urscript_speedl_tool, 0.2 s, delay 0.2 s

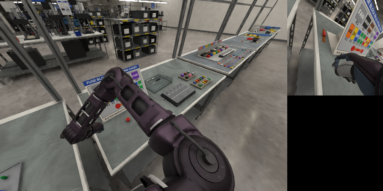R -268 536 271, 1 100 -5, 10 5 99, 0, tips 28 65 79, 24 93 102, 4 34 54, -8 32 49, -19 31 45. Base. Head -49 41. Camera 588, 0 66 75, 100 0 0

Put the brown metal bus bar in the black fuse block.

speedl(in_tool([0.155, 0.118, 0.024, -0.02, -0.01, 0.06]), a=5)
rq_move(255)
set_thumb([0.000, 0.000, 0.000])
set_index([0.000, 0.000, 0.000])
set_middle([0.000, 0.000, 0.000])
set_ring([0.000, 0.000, 0.000])
set_little([0.000, 0.000, 0.000])
set_base([0.000, 0.000, 0.00])
set_head([0.00, 0.00])
